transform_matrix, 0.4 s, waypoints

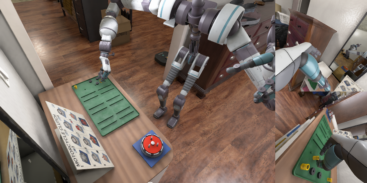R 591 -429 48, 53 -19 -83, 34 94 0, 11, tips 22 36 153, 23 80 155, 8 54 93. L 598 408 557, 67 -50 -54, -64 -76 -9, 119, tips 21 13 152, 30 -130 154, 6 -130 154. Base. Camera 1135 363 899, -54 -41 -73, -64 76 5
right matrix: -0.778 0.344 0.526 0.591 0.285 0.939 -0.193 -0.429 -0.561 0.000 -0.828 0.048; gripper: 0.011; thumb: 0.022 0.036 0.153; index: 0.023 0.080 0.155; middle: 0.008 0.054 0.093
left matrix: 0.370 -0.640 0.674 0.598 -0.407 -0.763 -0.502 0.408 0.835 -0.089 -0.543 0.557; gripper: 0.119; thumb: 0.021 0.013 0.152; index: 0.030 -0.130 0.154; middle: 0.006 -0.130 0.154
base: 0.000 0.000 0.000

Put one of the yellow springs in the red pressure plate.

right matrix: -0.777 0.343 0.527 0.591 0.284 0.939 -0.193 -0.429 -0.561 0.000 -0.828 0.030; index: 0.023 0.081 0.155
